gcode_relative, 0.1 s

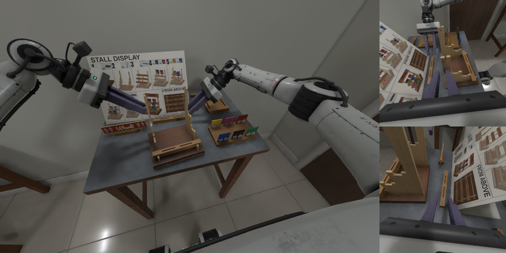R 622 -135 853, 2 71 -71, 100 -4 0, 32. L 543 59 965, 6 -70 -71, -100 -9 0, 19. Base. Head -14 46. Camera 148 -20 1246, 67 -17 -72, -25 -97 0

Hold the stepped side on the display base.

T1 G91 G1 X-0.2 Y3.1 Z6.0
T2 G91 G1 X-0.4 Y1.8 Z0.0
